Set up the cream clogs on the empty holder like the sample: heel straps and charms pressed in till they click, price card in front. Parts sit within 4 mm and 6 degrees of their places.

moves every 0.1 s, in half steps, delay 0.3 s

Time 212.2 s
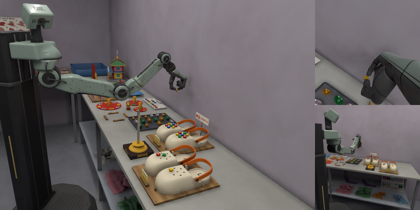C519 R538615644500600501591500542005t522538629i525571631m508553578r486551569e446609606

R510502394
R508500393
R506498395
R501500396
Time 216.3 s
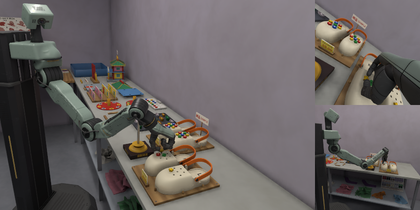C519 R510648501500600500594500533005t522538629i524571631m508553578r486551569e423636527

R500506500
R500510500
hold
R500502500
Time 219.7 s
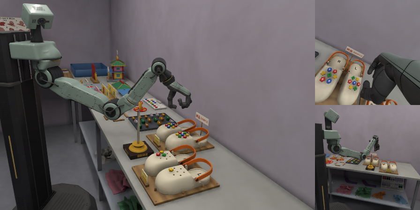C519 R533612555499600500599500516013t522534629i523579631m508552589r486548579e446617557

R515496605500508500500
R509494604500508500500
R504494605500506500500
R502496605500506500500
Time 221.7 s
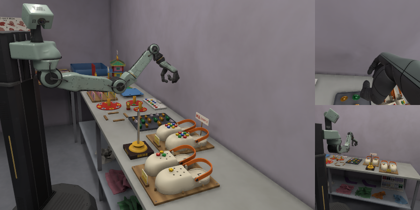C519 R521607672500600500599500489013t522534629i523579631m508552589r486548579e435603633

R450502592500508500500
R449516585502506498500
R451540576502504498500
R466566554500504500500
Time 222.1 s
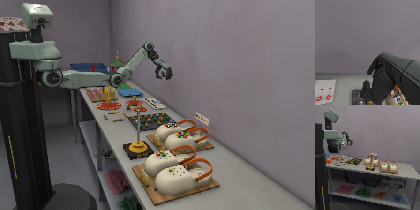C519 R511606693500600499599500483013t522534629i523579631m508552589r486548579e427596645

R484590527
R494604507
R500606500
R500606500
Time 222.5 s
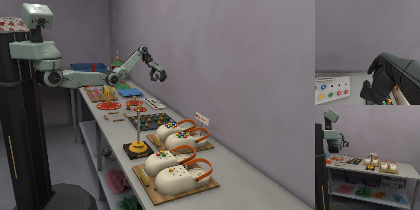C519 R503620705500600500598500481013t522534629i523579631m508552589r486548579e420602651

R500606500
R500600498
R500590498
R498574500
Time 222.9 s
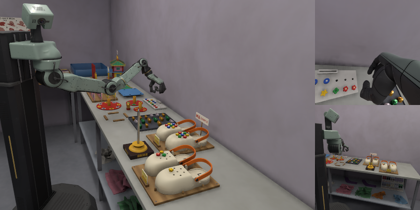C519 R503644706500600500598500481013t522534629i523579631m508552589r486548579e417616648

R498554500
R500532500
R500512498
R500502498
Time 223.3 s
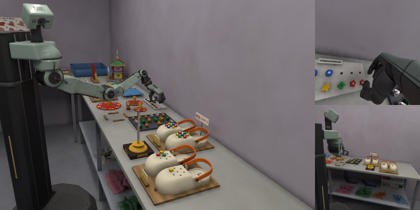C519 R503661706500600500598500481013t522534629i523579631m508552589r486548579e415624645

hold
hold
R498506500
R494514499
R494520499
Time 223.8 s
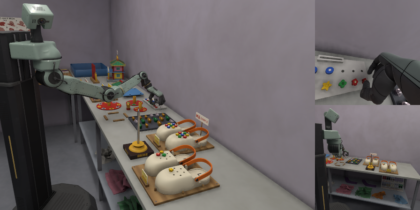C519 R503663705500600500598500481013t522534629i523579631m508552589r486548579e415625645

R498520500
hold
R500502500
Rt500502500i500498499
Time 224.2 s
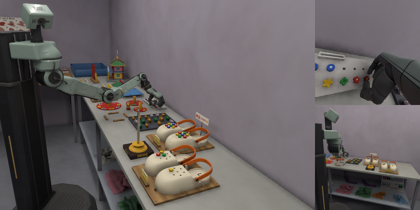C519 R502667705500600500598500481013t522534629i523579631m508552589r486548579e414627645

R500500500t500505500i501494500
hold
Ri501495500
Ri500495500
Rt500497500i500499500
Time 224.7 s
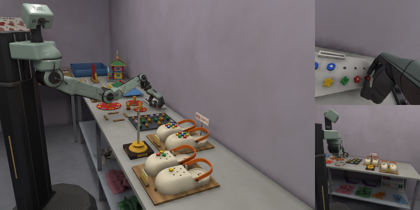C519 R502667705500600500598500481007t523537629i524574631m508552589r486548579e414627645

Rt500499499i500498498m500500499r500500499
Rt500501499i500497498m500500496r501500496
R500498500t500502499
R500492500t500503499i500497499m500500496r500500496
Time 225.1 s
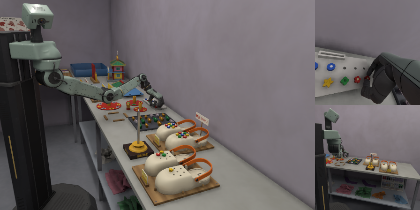C519 R502667705500600500598500481006t522536629i524572631m508552589r486548579e414627645

R500484500t500503499i500497499m500500496r500500497
R500472500m500500496r500500497
R500468500t500504499i500496499m500500496r500501497
R500478500m500500496r500501497
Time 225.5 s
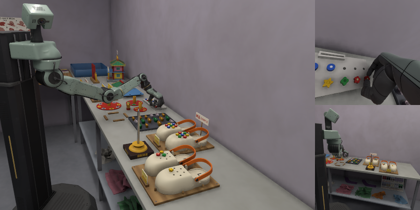C519 R502666705500600500598500481005t522537628i524570630m508552584r487548574e414626645

hold
Rm500501498r500501498
hold
R499496496
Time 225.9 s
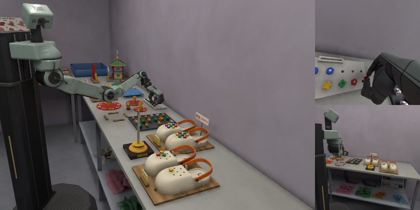C519 R502661705500600500598500481005t522537629i524570631m508552579r487549571e415625645

R493474484500490500500
R485450472498478502500
R481432463496470501500r500501500
R480424457496466501500i501496498
R479420455496464501500
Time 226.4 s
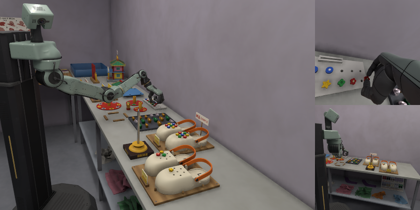C519 R501657703500600500599500486005t522537629i524570631m508553578r487550569e415629643

R479420455496464501500
R481420455496464501500
R480424457493466503500
R483434464495472503500
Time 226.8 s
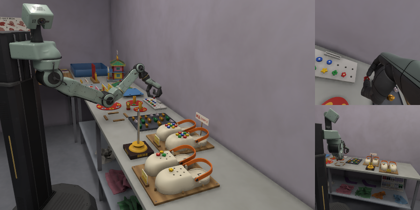C519 R496640694501600497599499513005t522537629i524570631m508553578r487551569e416633638

R487448473498478502500
R493472484498486500500
Ri500497499
Rt500503499
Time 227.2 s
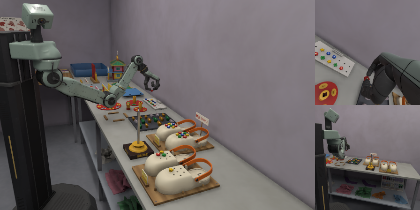C519 R492625685502600494594500535005t522537629i525570631m508553578r487551569e421630635

Ri500498499m500500502r500499501
R500498498m500500503r500499502
Rr500499503 B500500498
B500500491
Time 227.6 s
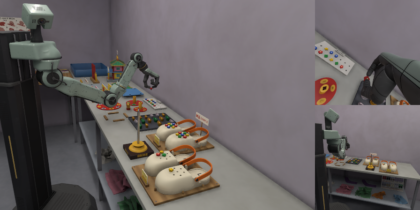C519 R492623684502600494592500539005t522537629i524570631m508553578r487551569e421630635

B500500483
B500500476
R503500496 B500500470
B500500464
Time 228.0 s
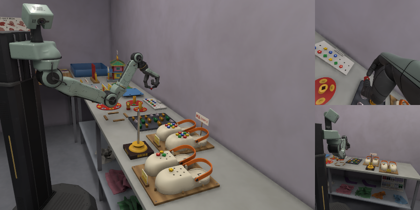C519 R494623681502600493593500538005t522538629i524570631m508553581r487550572e423630633

Rm500499501 B500500458
B500500453
B500500448
R500498498 B500500444
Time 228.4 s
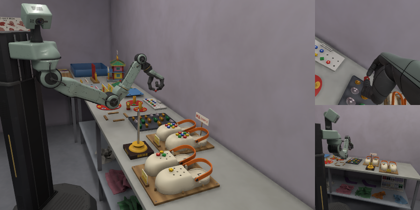C519 R503623664501600493596501528005t522538629i524570631m508553581r487550573e428630622

B500500440
R500500498 B500500437
B500500435
B500500434
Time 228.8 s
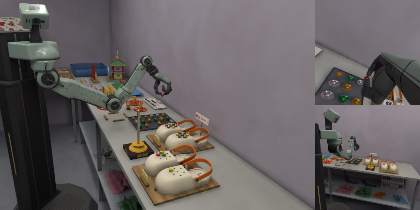C519 R515623634500600493599500512004t522538629i524570631m508552582r487550573e434630605

B500500434
B500500434
B500500435
B500500436
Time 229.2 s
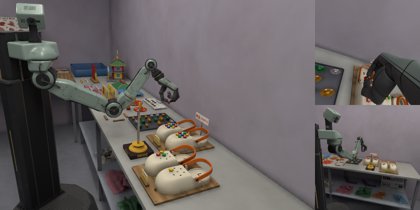C519 R522623596499600493600501491004t522538629i524570631m508552582r487550573e437630584

B500500439
B500500442
B500500446
B500500450
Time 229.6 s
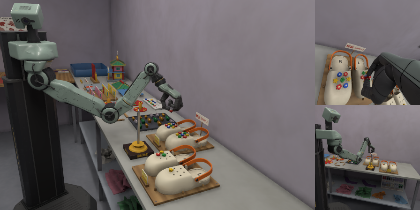C519 R522623557498600494596501472004t522538629i524570631m508552582r487550573e436630563

B500500455
R500500502 B500500460
B500500466
B500500473
